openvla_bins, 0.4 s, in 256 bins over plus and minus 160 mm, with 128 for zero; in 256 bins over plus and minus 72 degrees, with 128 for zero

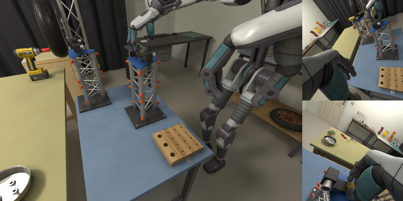R -44 -232 639, -5 81 58, -95 15 -28, 17, tips 20 38 153, 33 75 155, 8 74 154. L 167 -14 267, 1 80 60, 91 24 -33, 48, tips 21 -24 153, 34 -92 155, 10 -93 155. Base. Camera 1283, -1 -80 -60

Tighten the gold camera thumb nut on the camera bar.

127 124 125 128 128 128 40 126 118 130 129 133 129 128 132 130 128 128 128 128 128 128 104 128 128 128 128 128 128 128 128 128 128 128 128
